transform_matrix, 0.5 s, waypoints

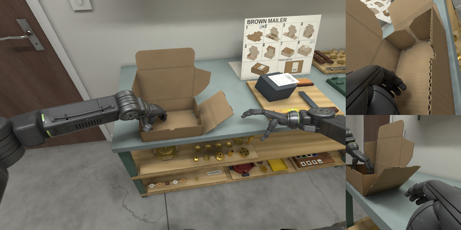R 455 -366 50, -10 70 -71, 84 44 32, 81, tips 13 -15 101, 18 93 102, 4 94 103, -11 94 100, -24 92 83. L 530 -2 39, 5 2 -100, -63 78 -1, 53, tips 13 -7 105, 18 -72 105, 3 -72 105, -10 -73 102, -22 -69 93. Base. Head -8 49. Camera 132 -12 543, 65 -9 -75, -13 -99 0
right matrix: -0.531 0.842 -0.098 0.455 0.566 0.438 0.699 -0.366 0.631 0.316 -0.708 0.050; gripper: 0.081; thumb: 0.013 -0.015 0.101; index: 0.018 0.093 0.102; middle: 0.004 0.094 0.103; ring: -0.011 0.094 0.100; little: -0.024 0.092 0.083
left matrix: -0.777 -0.628 0.046 0.530 -0.628 0.778 0.022 -0.002 -0.050 -0.012 -0.999 0.039; gripper: 0.053; thumb: 0.013 -0.007 0.105; index: 0.018 -0.072 0.105; middle: 0.003 -0.072 0.105; ring: -0.010 -0.073 0.102; little: -0.022 -0.069 0.093
base: 0.000 0.000 0.000
head: -0.134 0.850

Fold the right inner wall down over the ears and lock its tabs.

right matrix: -0.531 0.842 -0.098 0.454 0.565 0.438 0.699 -0.367 0.631 0.316 -0.708 0.050; little: -0.024 0.091 0.083
left matrix: -0.775 -0.630 0.050 0.531 -0.630 0.776 0.019 -0.002 -0.051 -0.017 -0.999 0.003; index: 0.018 -0.073 0.105; little: -0.023 -0.072 0.092
